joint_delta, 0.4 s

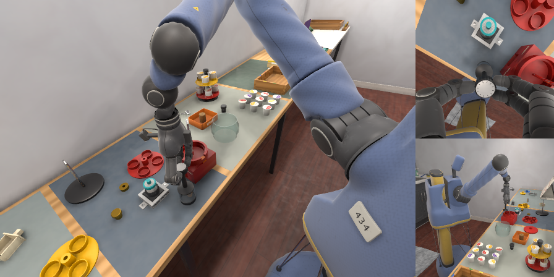R joints -22 131 39 136 -68 32 -87, 510 -320 148, 0 0 -100, -32 -95 1, 29, tips 0 -27 157, 15 24 160, -15 25 160. Torso joints 466. Base. Camera 465 77 579, -9 -77 -63, -98 18 -8

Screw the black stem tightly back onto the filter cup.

R528520505431465561363485t500517493i500486494m500487494 B500500500
